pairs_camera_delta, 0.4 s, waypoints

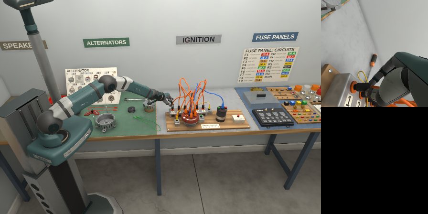R 88 -16 1623, 61 67 42, 26 -67 70, 0, tips 13 34 123, 16 56 125, 6 44 68. Base. Camera 1895, -2 -81 -58

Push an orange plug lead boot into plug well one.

position x=-2 y=+20 z=+8 rotation rx=-0.8 ry=-0.2 rz=+0.6 grip=-1 thumb thumb_x=+7 thumb_y=+37 thumb_z=-20 index index_x=+9 index_y=-38 index_z=-25 middle middle_x=+0 middle_y=+0 middle_z=-4
